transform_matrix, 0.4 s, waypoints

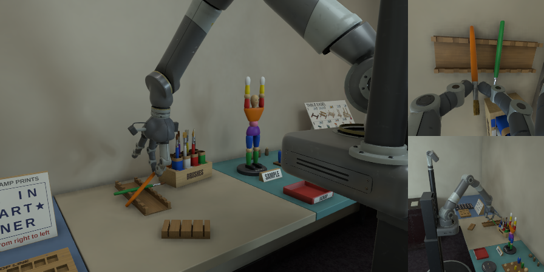R 567 311 112, 15 5 -99, 98 13 15, 8, tips 0 -18 176, 30 115 165, 0 14 178, -30 118 162. Base. Camera -312 593 403, 87 -45 -20, -46 -89 0
matrix: -0.131 0.980 0.148 0.567 0.991 0.125 0.047 0.311 0.027 0.153 -0.988 0.112; gripper: 0.008; thumb: 0.000 -0.018 0.176; index: 0.030 0.115 0.165; middle: 0.000 0.014 0.178; ring: -0.030 0.118 0.162
base: 0.000 0.000 0.000

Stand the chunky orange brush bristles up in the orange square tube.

matrix: -0.130 0.989 0.070 0.564 0.988 0.123 0.095 0.334 0.085 0.082 -0.993 0.143; gripper: 0.005; thumb: 0.000 -0.017 0.176; index: 0.030 0.120 0.160; middle: 0.000 0.012 0.177
